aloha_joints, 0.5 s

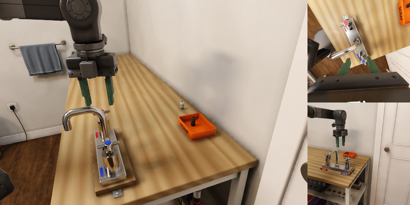R joints 52 31 64 0 85 97, 340 -457 1048, 0 0 -100, 53 -85 0, 50. Torso joints 378. Camera 22 -834 1262, 76 49 -44, 52 -85 -5
[0.900, 0.535, 1.124, 0.003, 1.482, 1.688, 0.45, 0.378]

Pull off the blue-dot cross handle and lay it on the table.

[1.000, 0.615, 1.155, 0.004, 1.370, 1.974, 0.45, 0.378]
